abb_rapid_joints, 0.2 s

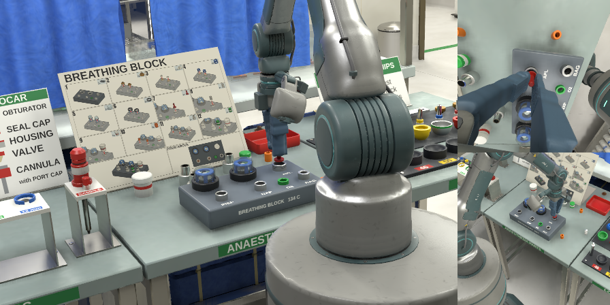R joints 8 32 109 0 41 -94, 533 -74 95, -4 0 -100, -100 7 4, 9. Torso joints 161. Base. Camera -941 559 673, 89 -31 -34, -35 -93 -6
MoveAbsJ [8.3,31.9,108.9,-0.1,41.3,-94.4], vmax, fine, tool0;
g_MoveTo 8.6;
Set_torso [160.6];
Set_base [0.0,0.0,0.0];

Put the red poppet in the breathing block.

MoveAbsJ [8.2,32.2,109.1,-0.1,40.8,-94.4], vmax, fine, tool0;
g_MoveTo 7.7;
Set_base [-0.1,0.0,0.0];
